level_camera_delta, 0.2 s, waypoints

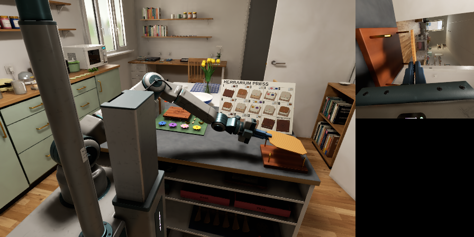R 405 447 777, 95 20 -26, 19 -98 -6, 3. Base. Camera 560, 0 42 91, 100 1 0

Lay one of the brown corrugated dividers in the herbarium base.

R503536503500500500498 B500500500
